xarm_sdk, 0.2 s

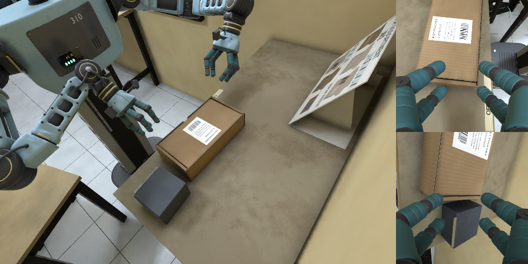R 374 -17 164, 65 15 -74, 73 16 67, 45, tips 19 -31 130, 19 31 131, -19 31 131, -19 -31 131. L 433 266 189, 3 -64 -77, -100 -5 0, 39, tips 19 28 131, 19 -28 131, -19 -28 131, -19 28 131. Base. Camera 839 -195 659, -50 39 -78, 75 64 -16
right.set_servo_cartesian([374.2, -17.3, 163.9, 138.1, 0.1, 102.7])
right.set_gripper_position(343)
right.move_thumb(18.5, -30.7, 130.5)
right.move_index(18.6, 30.6, 130.9)
right.move_middle(-18.6, 31.0, 130.9)
right.move_ring(-18.6, -31.4, 130.9)
left.set_servo_cartesian([433.0, 265.5, 189.1, 179.9, -40.1, -87.3])
left.set_gripper_position(300)
left.move_thumb(18.5, 27.8, 131.2)
left.move_index(18.6, -27.8, 131.3)
left.move_middle(-18.6, -28.2, 131.1)
left.move_ring(-18.6, 28.0, 130.8)
base.move(0.0, 0.0, 0.0)

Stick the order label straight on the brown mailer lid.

finish()
